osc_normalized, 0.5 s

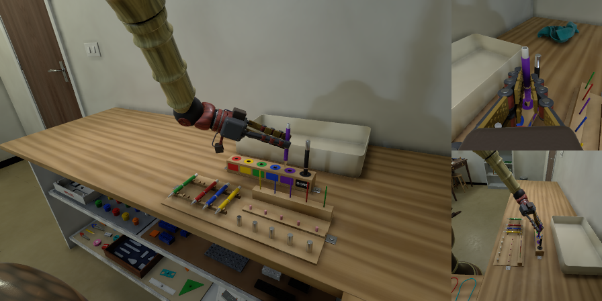R 758 -133 136, 31 -87 -38, -94 -34 2, 11. Base. Camera 100 -235 436, 83 35 -44, 36 -93 -7

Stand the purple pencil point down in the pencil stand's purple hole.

[0.014, -0.042, -0.024, -0.020, -0.030, -0.016, 1.00, 0.000, 0.000, 0.000]
